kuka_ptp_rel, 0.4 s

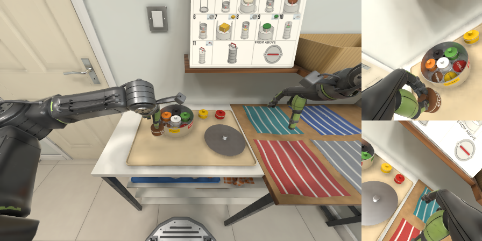R joints 61 74 -28 117 -105 94 -147, 436 -362 1000, 0 0 -100, 100 0 0, 96, tips 15 -12 123, 23 106 124, 6 106 125, -10 40 66, -21 39 60. L joints 92 35 -81 119 60 -99 88, 462 99 925, -1 0 -100, -99 -17 1, 9, tips 15 -34 124, 24 -58 125, 7 -59 125, -10 -43 56, -22 -42 51. Torso joints 307. Base. Head 0 43. Camera 105 -1 1281, 73 0 -68, 0 -100 0

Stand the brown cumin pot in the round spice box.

R: PTP_REL {A1 0.02, A2 0.04, A3 0.02, A4 0.08, A5 0.04, A6 0.02, A7 0.05}
L: PTP_REL {A1 -0.29, A2 -5.03, A3 -0.48, A4 -12.94, A5 -1.90, A6 1.82, A7 -3.64}
L: GRIP(0.0)
